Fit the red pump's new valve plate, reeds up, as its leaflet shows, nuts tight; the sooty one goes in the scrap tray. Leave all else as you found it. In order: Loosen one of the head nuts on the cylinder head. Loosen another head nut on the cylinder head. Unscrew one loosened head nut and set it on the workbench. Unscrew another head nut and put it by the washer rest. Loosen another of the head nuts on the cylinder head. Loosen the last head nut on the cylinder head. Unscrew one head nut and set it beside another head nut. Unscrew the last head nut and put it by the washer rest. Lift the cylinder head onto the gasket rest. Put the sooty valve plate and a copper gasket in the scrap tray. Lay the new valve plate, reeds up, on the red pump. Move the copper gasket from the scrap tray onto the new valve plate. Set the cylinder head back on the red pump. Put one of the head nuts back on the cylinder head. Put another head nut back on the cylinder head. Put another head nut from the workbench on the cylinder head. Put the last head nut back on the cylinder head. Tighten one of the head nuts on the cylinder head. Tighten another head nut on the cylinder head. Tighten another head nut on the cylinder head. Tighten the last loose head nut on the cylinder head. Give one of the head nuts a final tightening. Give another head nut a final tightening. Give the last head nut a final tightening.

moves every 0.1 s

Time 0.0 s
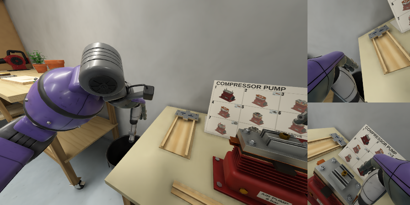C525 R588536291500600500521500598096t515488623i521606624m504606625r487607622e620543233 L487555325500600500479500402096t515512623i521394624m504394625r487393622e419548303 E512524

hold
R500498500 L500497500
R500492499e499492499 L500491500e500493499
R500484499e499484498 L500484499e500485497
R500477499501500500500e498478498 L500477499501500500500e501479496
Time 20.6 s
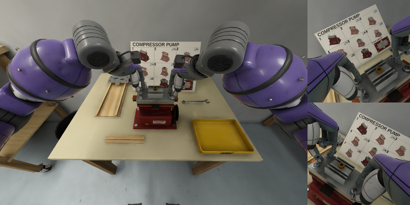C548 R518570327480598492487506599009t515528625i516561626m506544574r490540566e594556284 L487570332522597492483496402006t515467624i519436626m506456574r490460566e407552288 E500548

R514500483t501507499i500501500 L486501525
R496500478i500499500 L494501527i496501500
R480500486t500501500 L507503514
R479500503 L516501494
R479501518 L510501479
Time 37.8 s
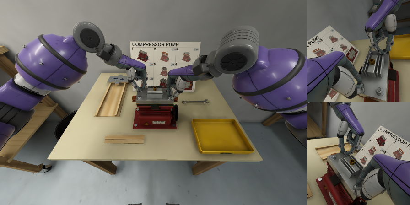C548 R516570323481598490451500587000t515539624i515561626m506544563r490542556e599557279 L486570336512598483420500440000t514462624i517440625m506455563r490457555e407553287 E500548

R500498500 L500498499
hold
R500499500 L500497500
hold
R501496499 L500494499
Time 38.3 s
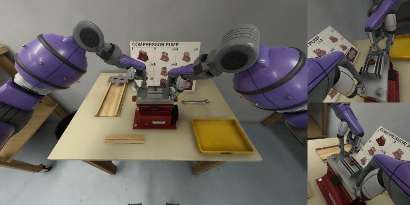C548 R516569323481598490451500587000t514539624i515561626m506544563r490542556e599557280 L486570336512598483420500440000t516462624i517440625m506455563r490457555e407552288 E500548

R502487497500499499500e504490502 L499487498
R506480492500498499500 L495482495t499492497
R519486480500493500500 L482485486500498500500i501509497
R533497469500487500500 L467492478500496500500t499493497
R493502506500503500500 L508502504500501500500t499501502i499499502m500501512r500503511
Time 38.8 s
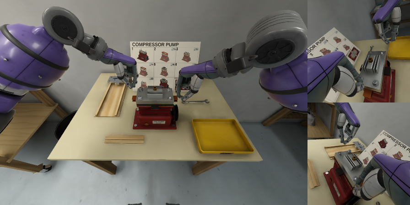C548 R525564316483598489443500582000t514539624i515561626m506544563r490542556e607552273 L477563331513598485422501437000t516456623i517446624m507455563r490457555e400550284 E500548

Lt499501502i499500502
R484502516t502512496i502486495m500501499r500501500 Lt499500501i500502501
Lt499500500i500504500
Lt500493498i501508497m500500499r500499499
L500500500500499500500t500492497i501508496m500500498
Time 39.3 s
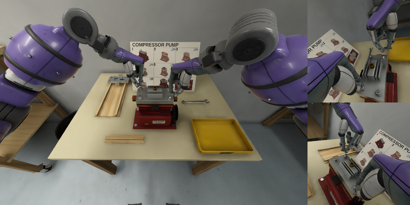C548 R518564321482598490450500586000t515538624i515561625m507545562r490543556e600553280 L485564335513598484420500439000t515458625i516447626m507456574r490460565e406550289 E500548

L499503503499496500500t500498498i500502498m500500499r500500499
L498503503499492501500t500501499i500500499r500500501
L497504502499487501500t500510500i499492500m500500501
L496505504499484502500t500507501i499496501r500500501
L496507505498483502500t500507501i499494501
